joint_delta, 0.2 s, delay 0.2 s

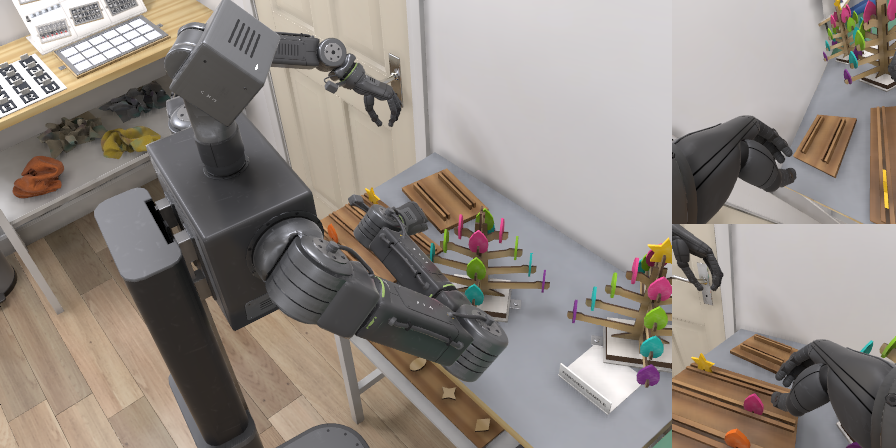R joints 44 20 -86 116 -1 -70 106, 399 113 112, 8 53 -84, 99 2 10, 14, tips 10 28 104, 18 54 105, 4 54 105, -10 61 102, -23 63 92. L joints 94 76 -113 91 128 -37 -41, 518 358 181, -1 -21 -98, -82 57 -11, 14, tips 10 -28 104, 17 -55 106, 3 -54 106, -11 -61 102, -23 -63 92. Torso joints 844. Base. Camera -123 -820 1139, 27 68 -69, 87 -48 -13

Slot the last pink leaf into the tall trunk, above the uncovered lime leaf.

R470452473388446567532500t500500500m500500500l500500500 L499500500500501501499500t500501500m500499500r500500500l500500500 B500500500
